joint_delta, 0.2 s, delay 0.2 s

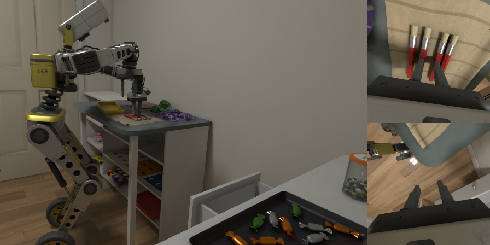R joints 96 74 -78 127 102 -103 -34, 327 -284 981, 0 0 -100, 100 -1 0, 44. L joints 78 15 -88 95 78 -90 15, 408 -2 835, 1 0 -100, -90 -43 -1, 26. Torso joints 354. Base. Camera 191 -1490 1142, 32 92 -23, 95 -31 7

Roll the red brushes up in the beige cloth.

L515502515508517482502503 B500500500
